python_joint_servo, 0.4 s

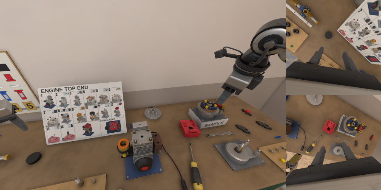R joints 107 77 -86 117 -93 98 3, 409 -362 317, 28 -11 -95, 54 -80 25, 53. L joints 87 77 -81 107 -98 88 -120, 435 401 227, 20 8 -98, 51 -86 4, 62. Torso joints 450. Base. Camera 128 -14 543, 82 -13 -55, -16 -99 0
right.servo_j([1.860, 1.342, -1.494, 2.034, -1.619, 1.711, 0.050])
right.gripper.move(0.053)
left.servo_j([1.511, 1.351, -1.411, 1.864, -1.718, 1.536, -2.094])
left.gripper.move(0.062)
torso.move(0.450)
base.move(0.000, 0.000, 0.000)

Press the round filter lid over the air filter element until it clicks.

left.servo_j([1.318, 1.222, -1.478, 1.507, -1.685, 1.373, -1.912])
left.gripper.move(0.072)
